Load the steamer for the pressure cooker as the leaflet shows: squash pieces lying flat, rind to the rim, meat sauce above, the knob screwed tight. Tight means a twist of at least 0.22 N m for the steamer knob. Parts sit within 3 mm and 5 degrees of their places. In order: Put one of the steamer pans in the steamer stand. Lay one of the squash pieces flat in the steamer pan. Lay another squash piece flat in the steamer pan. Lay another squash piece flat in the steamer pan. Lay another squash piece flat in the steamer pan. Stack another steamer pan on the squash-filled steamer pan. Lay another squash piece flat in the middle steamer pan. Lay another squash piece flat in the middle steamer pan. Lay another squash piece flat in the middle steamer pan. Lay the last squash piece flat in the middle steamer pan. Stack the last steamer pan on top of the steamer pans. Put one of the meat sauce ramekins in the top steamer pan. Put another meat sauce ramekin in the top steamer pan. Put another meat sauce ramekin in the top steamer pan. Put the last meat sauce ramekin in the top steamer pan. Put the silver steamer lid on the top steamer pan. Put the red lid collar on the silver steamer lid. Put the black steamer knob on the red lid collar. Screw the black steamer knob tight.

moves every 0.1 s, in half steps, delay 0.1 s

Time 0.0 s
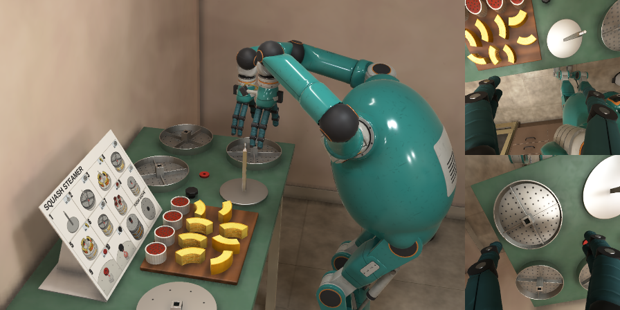C530 R517741722500600500456501410126t500425646i512574647m488574647e562698779 L528704635500600500543500590126t500575645i512426647m488426647e566667574

hold
R500492500 L502492500e491504495
R500474500500500502500e501500492 L504476500500500502500e474504489
R502452498e504492485 L504460500e466496484
R502442498502500504500e510476481 L504446500502500502500e460488489
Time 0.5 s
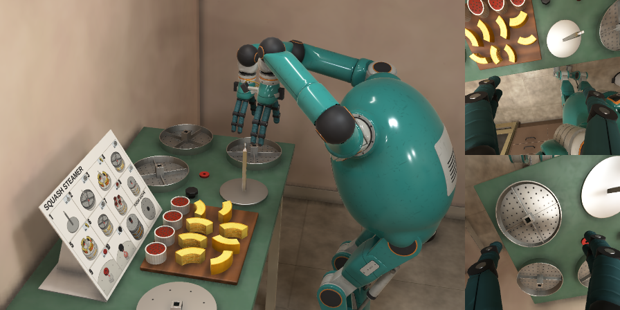C530 R517737722500600501456500410126t500425646i512574647m488574647e562698778 L529700635499600500544500590126t500575645i512426647m488426647e563668573

R502442500e514466480 L504444500500500502500e459486493
R500452500e518466482 L502448500500502504500e479474495
R500462500e520468481 L502452502502502504500e518448496
R500466500e522470479 L500464500500500500500e544424501
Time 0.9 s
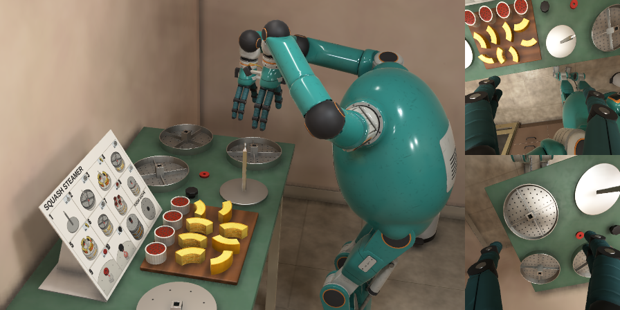C530 R517725722498600502456501410126t500425646i512574647m488574647e564691774 L529689634497600502544500590126t500575645i512426647m488426647e557664571

R500476500e523480475 L496480499498498496500e553412507
R498494502498500496500e525492473 L492496501497498494500e548412516
R496510502e514508482 L490506503497500494500e524450513
R496514500
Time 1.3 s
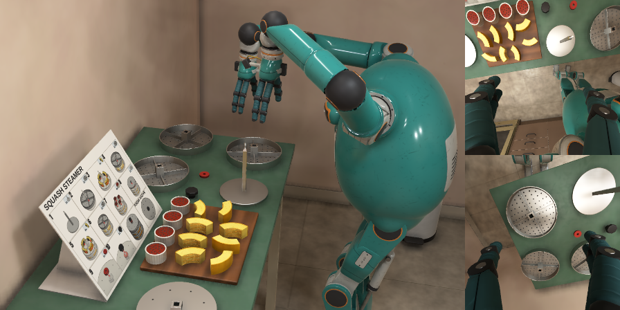C530 R517720722500600501456501410126t500425646i512574647m488574647e569687769 L529684634499600500543500590126t500575645i512426647m488426647e567646573

R498512500500500498500
hold
hold
hold
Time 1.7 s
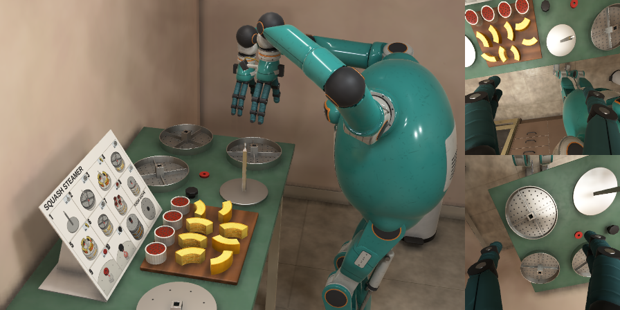C530 R517723722501600500457501410126t500425646i512574647m488574647e570688768 L528685635501600500544500590126t500575645i512426647m488426647e567644574

L500500500 B500503500
B500508501
B499513502
B499517503
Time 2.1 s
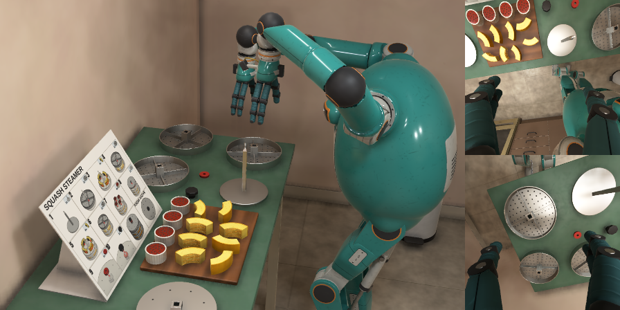C530 R516722720501600500457501410126t500425646i512574647m488574647e569688767 L527685633500600499543500590126t500575645i512426647m488426647e567644572

B499521503
B499524503
B498527503
B498530504
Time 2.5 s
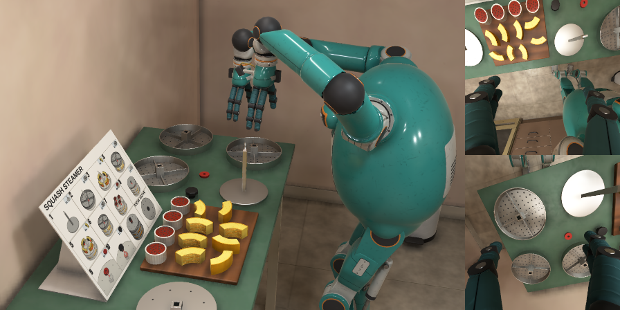C530 R512722710501600500458501409126t500425646i512574647m488574647e565688758 L524685623500600499543500591126t500575645i512426647m488426647e564644564

B498533505
B498536505
B498537505
B498538505
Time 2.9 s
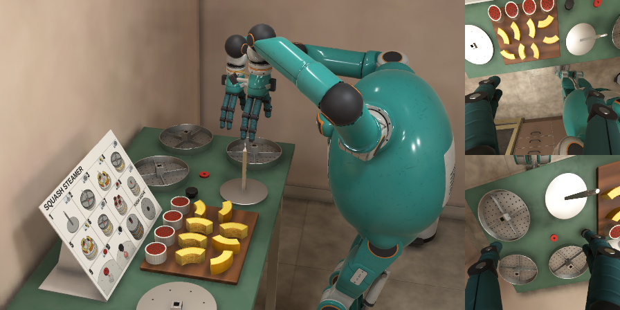C530 R506722695501600500459501409126t500425646i512574647m488574647e559688744 L520685608500600500541500591126t500575645i512426647m488426647e561644550

R500498500 B498537505
B498537505
B498537505
B498536504
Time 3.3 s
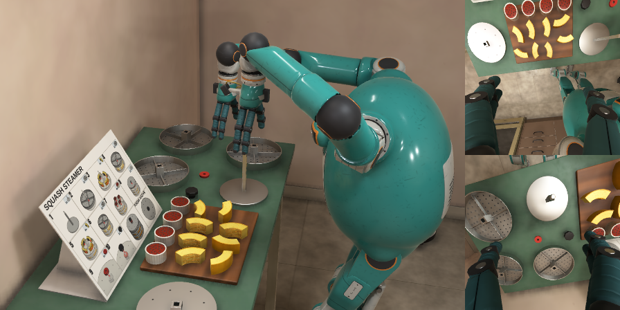C530 R500722678501600500460501408126t500425646i512574647m488574647e551688728 L515685591500600500540500592126t500575645i512426647m488426647e556644534

B498534504
B498531504
B498529504
B499526504
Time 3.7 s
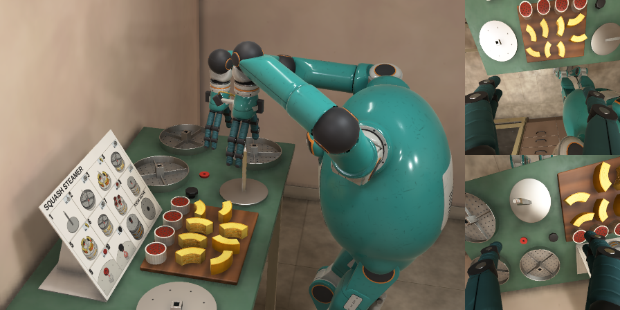C530 R494722663501600501461501408126t500425646i512574647m488574647e545688713 L510685576501600500539500592126t500575645i512426647m488426647e553644519

B499522503
B499518502
B499513502
B500509501
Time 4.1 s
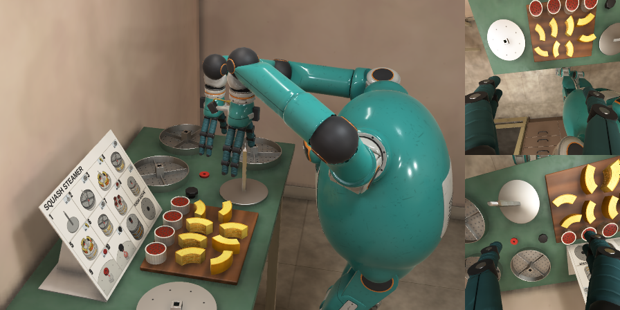C530 R491722653501600501462501407126t500425646i512574647m488574647e541688703 L508685567501600500538500593126t500575645i512426647m488426647e550644509

B500505501
hold
hold
hold
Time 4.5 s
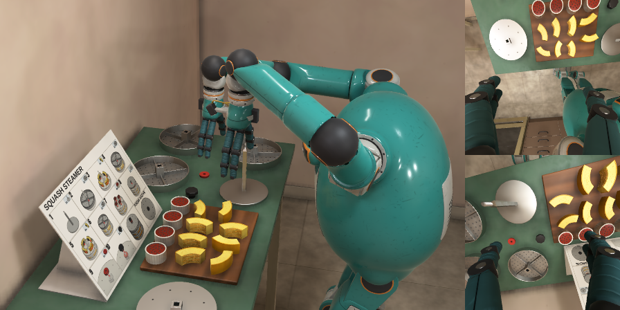C530 R490722651501600501462501407126t500425646i512574647m488574647e540688701 L507685565501600500538500593126t500575645i512426647m488426647e550644507

L500500500
L498502496502498500500
L493504493504496500500
L491508491504494501500e497516488
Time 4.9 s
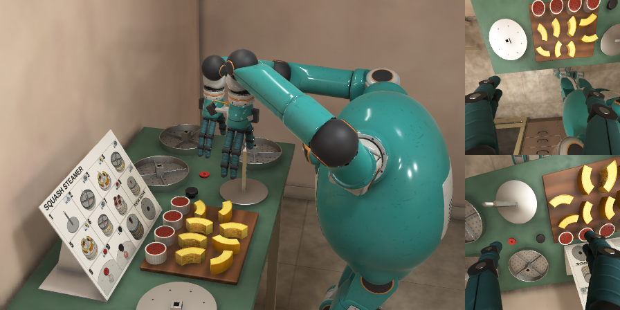C530 R490722652501600500462501407126t500425646i512574647m488574647e540688701 L507685565501600501537499593126t500575645i512426647m488426647e550645506

L487510490506494501500e496520486
L484514488508492499500e492530481
L480520486510490499500e485538480
L476524489512490499500e481544478
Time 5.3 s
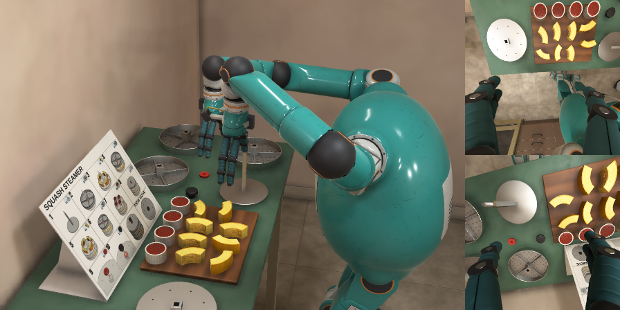C530 R490722652501600500462501407126t500425646i512574647m488574647e540688701 L504688563501600506531494595126t500575645i512426647m488426647e548650503

L473530495512490499500e474546483
L472534503510492497500e466550488
L471538514509494495500e459552493
L471540524507496495500e450550502
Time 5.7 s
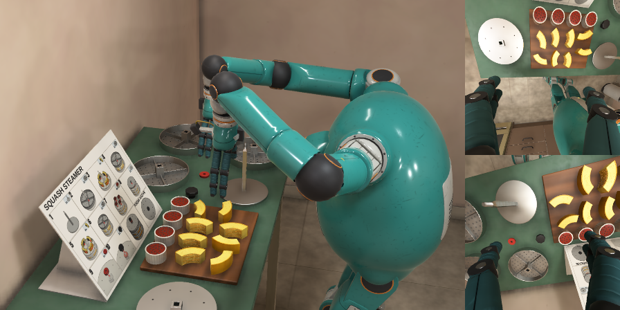C530 R490722652501600500462501407126t500425646i512574647m488574647e540688701 L498695562502599514525485596126t500575645i512426647m488426647e543660499

L472540534505500495500e447546509
L475538543503502496500e444540517
L476538551501504496500e439534526
L479534557498506498500e438526536
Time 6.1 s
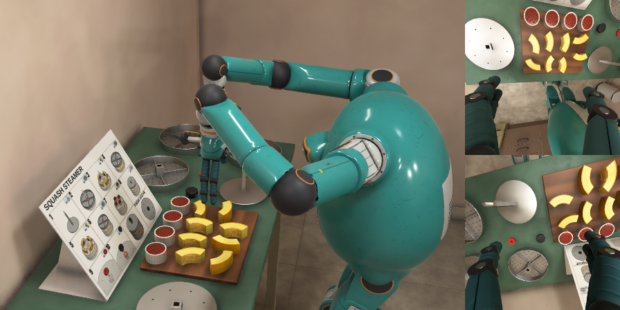C530 R490722652501600500462501407126t500425646i512574647m488574647e540688701 L492704570507598518524481595126t500575645i512426647m488426647e531670502

L483528561494508501500e441516542
L488526562492508501500e445506545
L489520560492508503500e450500549
L493516555491508505500e456492550
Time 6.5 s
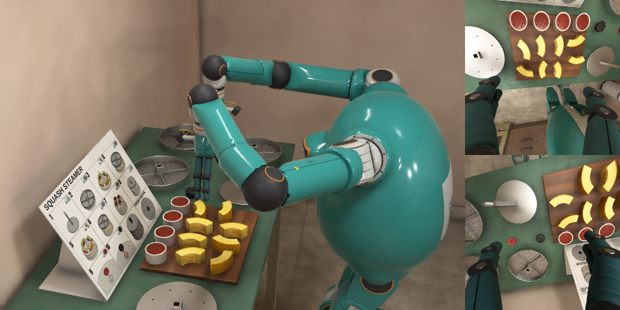C530 R490722652501600501462501407126t500425646i512574647m488574647e540688701 L489710583507599513529486595126t500575645i512426647m488426647e518674511

L494514551489508507500e462488547
L498510545489508507500e469484544
L498508536491506505500e475486539
L498502529493506507500e484484530
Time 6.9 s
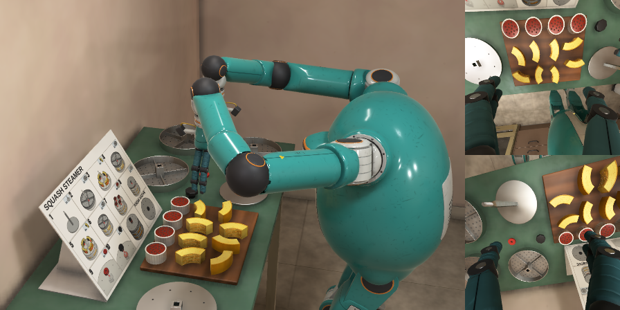C530 R490722652501600501462501407126t500425646i512574647m488574647e540688701 L488712594503600504535495593126t500575645i512426647m488426647e509672521

L499506520495504505500e487492524
L500500514497502504500e492494515
Le497496508
hold
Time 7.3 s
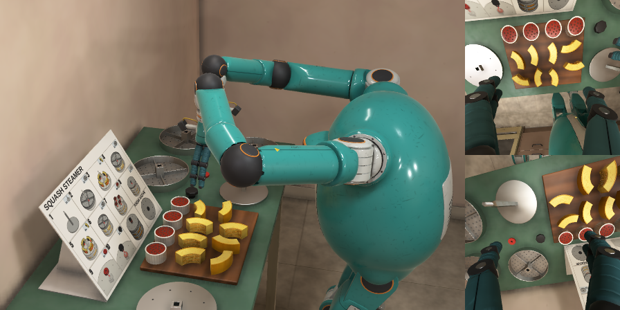C530 R490722652501600500462501407126t500425646i512574647m488574647e540688701 L487713598500600500538500593126t500575645i512426647m488426647e506670527

L500500500500500500500
L500502500
hold
R504498503t500507500i500493500m500493500
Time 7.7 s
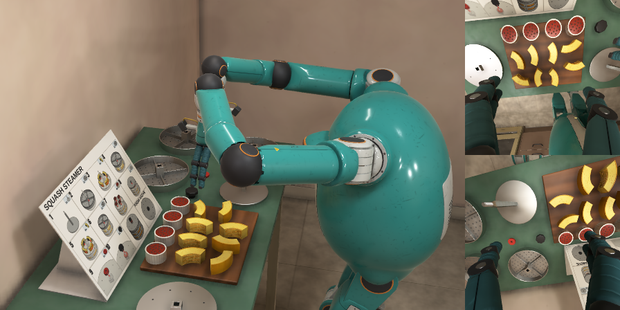C530 R490722652501600500462501407126t500425646i512574647m488574647e540688701 L487713598500600500538500593126t500575645i512426647m488426647e506670527

R513498508t500512500i500488500m500488500
R527498521502502504500t500511500i500489500m500489500e511492541
R547498534503506510500t500509499i500490499m500490499e525476569
R566496546506512517500t500507500i500489500m500489500e541460590
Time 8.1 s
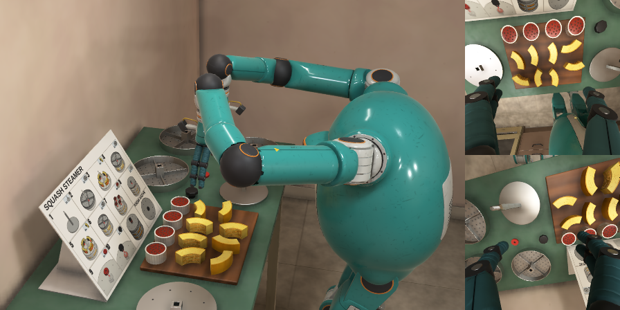C530 R494722655498600502461501408107t500437646i512562647m488562647e542687705 L487713598500600500538500593126t500575645i512426647m488426647e506670527

R582492556511518525500t500506500i500489500m500489500e556440596
R592496561514522529500t500506500i500488500m500488500e563440589
R594498563516522528500t500507500i500489500m500489500e566444576
R588496560515522526500t500507500i500489500m500489500e562444557
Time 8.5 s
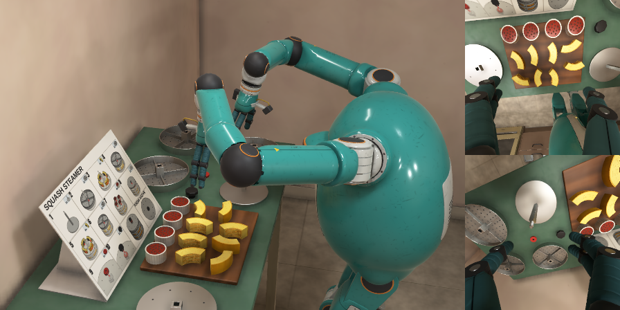C530 R512721667479597512449500414086t500445646i512548647m488548647e553677724 L487713598500600500538500593126t500575645i512426647m488426647e506670527

R577496553515520522500t500508500i500488500m500488500e549458540
R564498544512514517500t500509500i500488500m500488500e538476530
R551498536509510511500t500509500i500495500m500495500
R538498528t500509500i500495500m500495500
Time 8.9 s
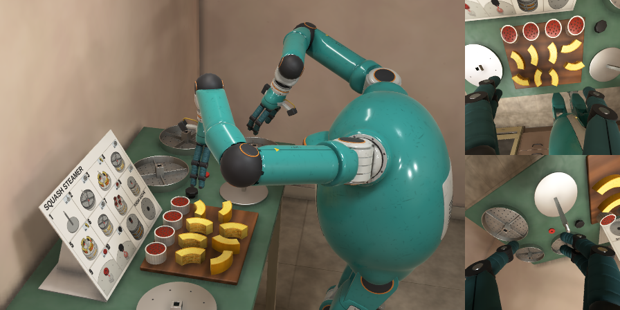C530 R528720677466591525439499421062t500455646i512534647m488534647e565668735 L487713598500600500538500593126t500575645i512426647m488426647e506670527

R522496517502502502500t500510500
R511498509t500502499i500496499m500496499
R504500503t500511498i500489498m500489498
R502500502t500502500i500499500m500499500
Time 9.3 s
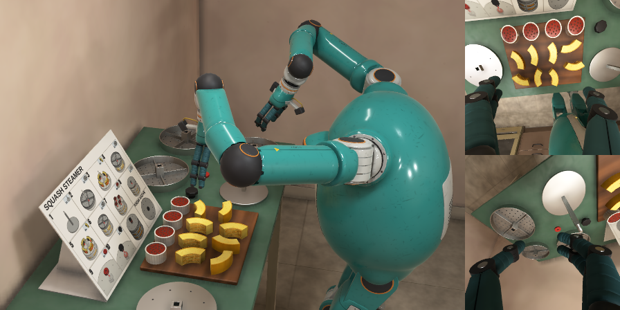C530 R532719681465590527438500422050t500463645i512531646m488531646e569667738 L487713598500600500538500593126t500575645i512426647m488426647e506670527

Rt500510498i500495499m500495499
Rt500500501i500505501m500505501
hold
hold
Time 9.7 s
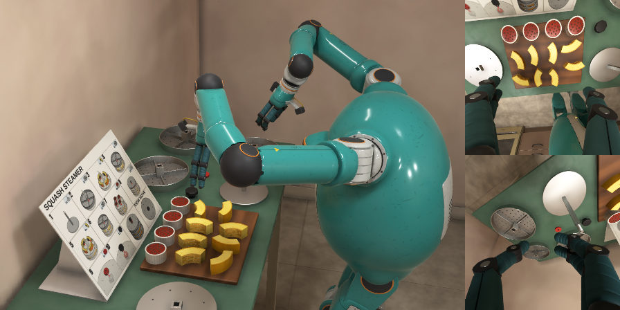C530 R532719681466590527438500422041t500470645i512528646m488528646e569667738 L487713598500600500538500593126t500575645i512426647m488426647e506670527

R493500505500494500500
R485498512500486500500
R482498516500472500500
R480498519502458500500
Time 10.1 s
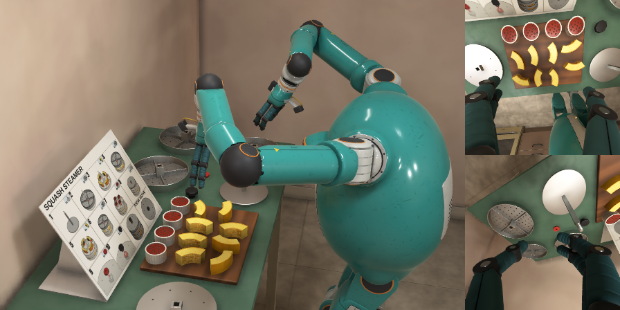C530 R530719683464590525444500417046t500468646i512531647m488531647e571667739 L487713598500600500538500593126t500575645i512426647m488426647e506670527

R478498521502450500500
R476498521500448500500
R478498517500454500500
R482498514500464500500
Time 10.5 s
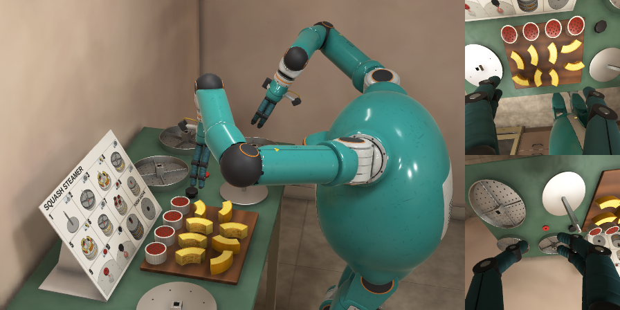C530 R525719687458590511476500403046t500468646i512531647m488531647e581671747 L487713598500600500538500593126t500575645i512426647m488426647e506670527

R487498510500478500500
R491500507500488500500
R495500505
R496500502500498500500
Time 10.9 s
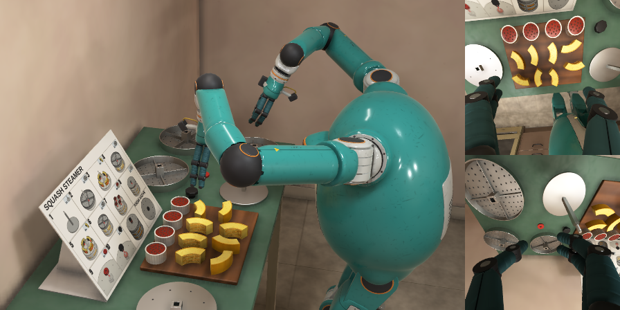C530 R523719689457590504491501400046t500468646i512531647m488531647e586673750 L487713598500600500538500593126t500575645i512426647m488426647e506670527

hold
hold
hold
R501510510 L504510501t500492500i500509500m500509500
R502520520 L511522505t500488500i500512500m500512500
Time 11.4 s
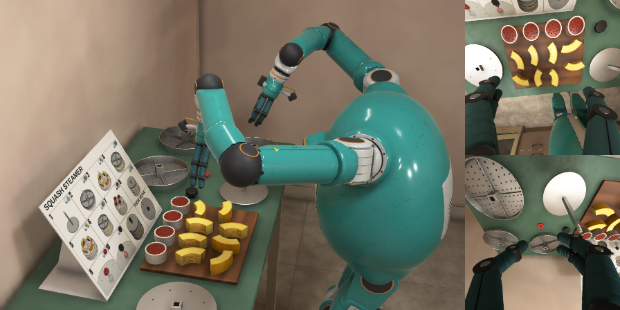C530 R522719689457590504492501400046t500468646i512531647m488531647e587673750 L487713598500600500538500593126t500575645i512426647m488426647e506670527

R505538538 L517542508500496500500t500489500i500511500m500511500
R505554556500498502500 L524558511500490500500t500491500i500511500m500511500
R505572572500496502500 L534578516500484500500t500493500i500511500m500511500
R506582582498496500500 L541594519500480500500t500494500i500511500m500511500
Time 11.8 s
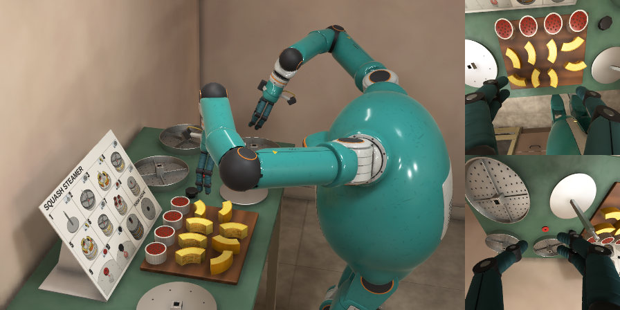C530 R523726697457590504492501400046t500468646i512531647m488531647e594677754 L491721599500600500534500594105t500562646i512440647m488440647e506673527

R507586586498496500500e579518518 L543598519502478498500t500494500i500511500m500511500e489534507
R507584586500494502500 L540594517502478498500t500494500i500511500m500511500e489534509
R508578580 L538586513502482500500t500493500i500511500m500511500
R507570570500496500500 L534576512500486500500t500492500i500511500m500511500
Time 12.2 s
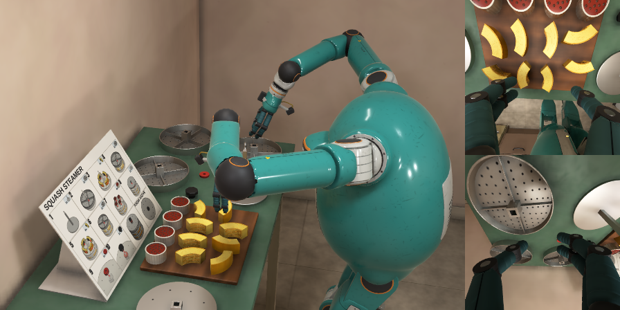C530 R525745715456590502496500400046t500468646i512531647m488531647e610681757 L499742603500600500519500598083t500554646i512454647m488454647e503680529

R505556554 L526558511500490500500t500491500i500511500m500511500
R503544542 L519544510500494500500t500491500i500505500m500505500
R503528528 L513528506t500491500i500505500m500505500
R502516516 L506518503t500491500
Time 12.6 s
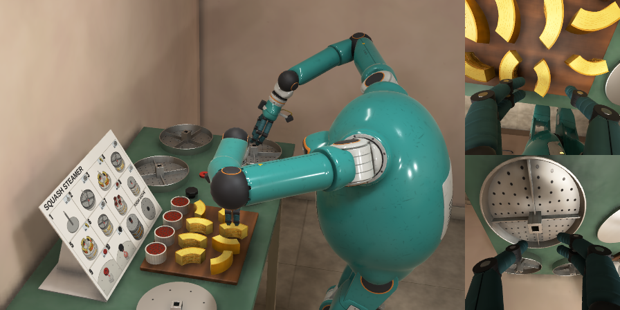C530 R527757727456590501498500400046t500468646i512531647m488531647e617684758 L505755606500600500511500599062t500544646i512465647m488465647e501688532

R499506508 Lt500497499i500504499m500504499
L502504500t500488498i500511498m500511498
Lt500498500i500501500m500501500
Lt500490498i500505499m500505499
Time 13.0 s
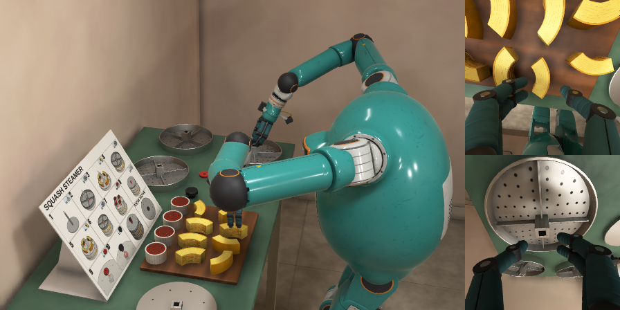C530 R527760729456590501498500400046t500468646i512531647m488531647e617685758 L506758606500600500511500599048t500535645i512471646m488471646e500689532

R500500500 Lt500501501i500495501m500495501
hold
hold
R502516500500500502500t500506500i500495500m500495500 Lt500502500
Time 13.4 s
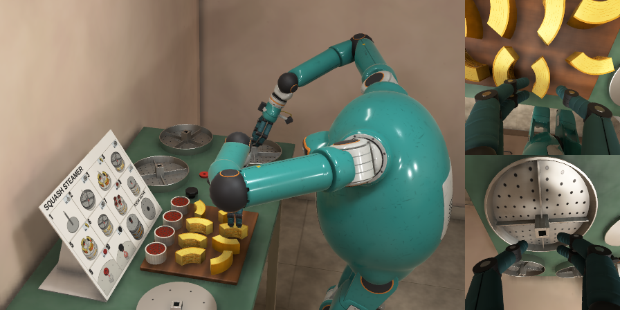C530 R527760729456590501498500400046t500468646i512531647m488531647e617685758 L506758606500600500511500599044t500531645i512470647m488470647e500689532

R502532502
R502536500t500506500i500495500m500495500 L500500500500498500500
R500530500t500506500i500495500m500495500
R500522500t500506500i500495500m500495500
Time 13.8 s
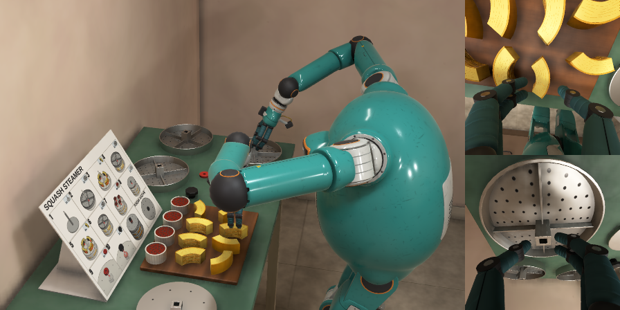C530 R527765730456590501498500400036t500473646i512526647m488526647e617687758 L506758606500600500510500599047t500533646i512469647m488469647e500689532

R500512500t500506500i500495500m500495500
R500504500t500506500i500495500m500495500
Rt500506500i500495500m500495500
Rt500501500i500499500m500499500
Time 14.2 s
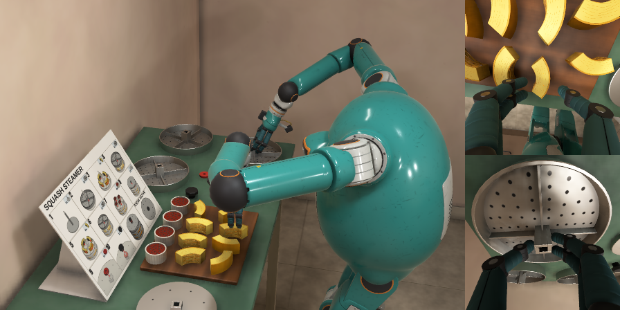C530 R527768730455590501498500400024t500480646i512521647m488521647e616689758 L506758606500600500510500600048t500533646i512469647m488469647e500689532

Rt500511495i500492497m500492497
Rt500520490i500485494m500485494
Rt500527486i500479491m500479491
Rt500525487i500480492m500480492
Rt500525487i500480492m500480492
R500498500
R500488500
R500470500
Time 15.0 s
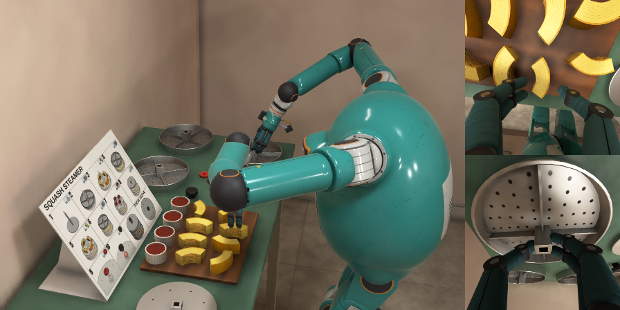C530 R527768730456590501498500400020t500483645i512520646m488519646e616689758 L506758606500600500510500600048t500533646i512469647m488469647e500689532

R500442500
R500418500
R500396496500502500500 L500500500
R499384492500506500500
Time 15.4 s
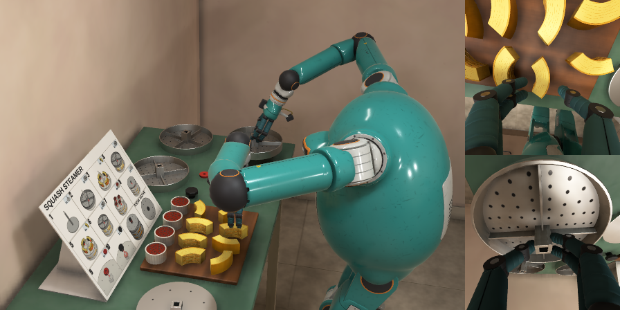C530 R527754730455590501498500400020t500483645i512520646m488520646e619684758 L506758606500600500510500600048t500533646i512469647m488469647e500689532

R498384480500506500500
R496396468500506500500
R492410449500508500500e467472494
R487424429500508500500
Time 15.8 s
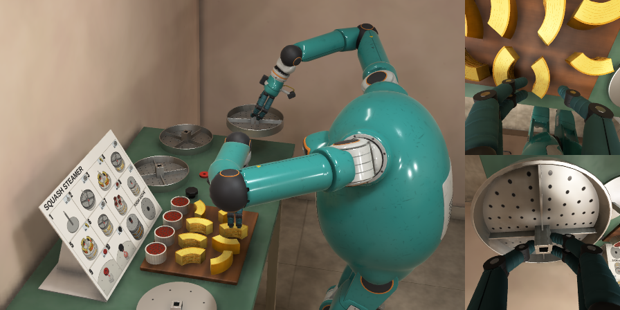C530 R526731724455589503493500400020t500483645i512520646m488520646e620675757 L506758606500600500510500600048t500533646i512469647m488469647e500689532

R482438407498508500500
R483450393498508500500
R482462385500508500500
R479472380500508500500
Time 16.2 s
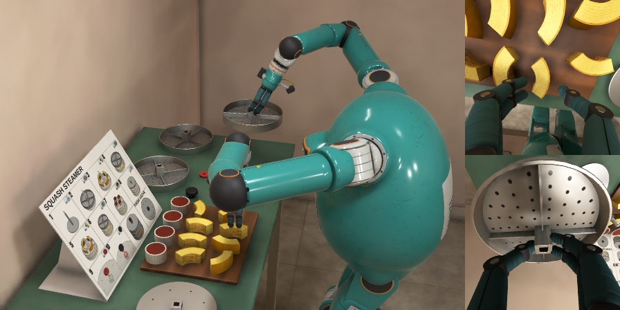C530 R522718704455589505486499401020t500483645i512520646m488520646e603672755 L506758606500600500510500600048t500533646i512469647m488469647e500689532

R479478384498506500500
R482482389498506500500e392480439
R484488403e409480437
R486498421500502500500e429488444
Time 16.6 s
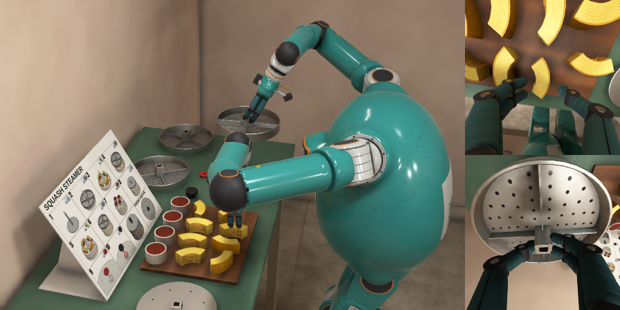C530 R518714679456589507482499402020t500483645i512520646m488520646e577670744 L506758606500600500510500600048t500533646i512469647m488469647e500689532

R491512445e451500460 L500500500
R496526466e469510478
R498524486
R500516496
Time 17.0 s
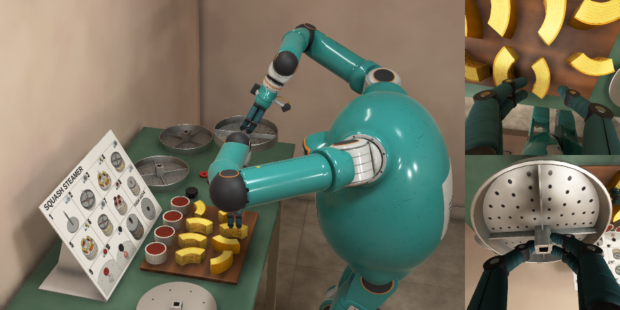C530 R515717669456589508481499402020t500483645i512520646m488520646e565669735 L506758606500600500510500600048t500533646i512469647m488469647e500689532

R502510500
hold
R500500500
hold
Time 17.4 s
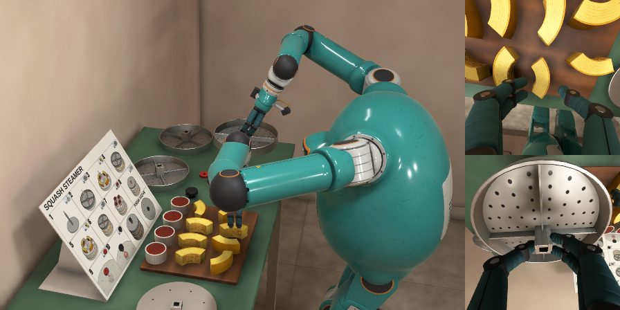C530 R516719668456589508481499402020t500483645i512520646m488520646e564671735 L506758606500600500510500600048t500533646i512469647m488469647e500689532

hold
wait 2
R500500502496500502500
R500504502
R500508502
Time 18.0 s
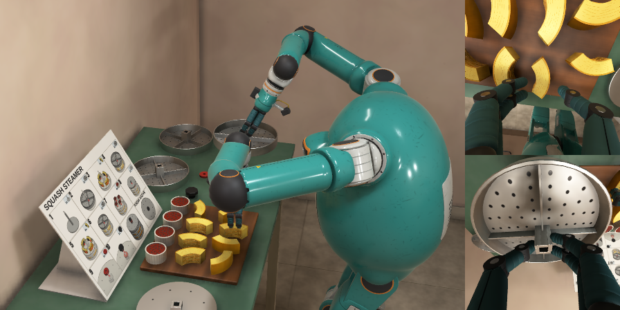C530 R515720669455589506481497402020t500483645i512520646m488520646e565671736 L506758606500600500510500600048t500533646i512469647m488469647e500689532

R502510500
R502510500
R500510500
R500508500
